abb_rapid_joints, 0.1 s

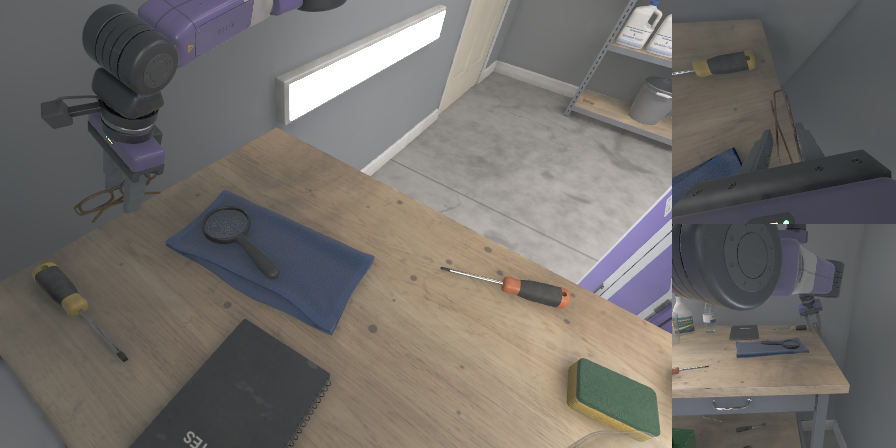R joints -49 82 -90 47 -117 76 13, 608 701 70, 33 19 -93, 94 -7 32, 39. Torso joints 487. Camera 81 865 499, 37 -58 -72, -79 -60 8
MoveAbsJ [-49.4,81.7,-90.2,47.5,-117.1,76.2,12.8], vmax, fine, tool0;
g_MoveTo 39.4;
Set_torso [486.7];

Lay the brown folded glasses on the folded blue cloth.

MoveAbsJ [-44.7,80.8,-89.6,59.0,-118.9,77.2,11.5], vmax, fine, tool0;
g_MoveTo 35.6;
Set_torso [485.5];
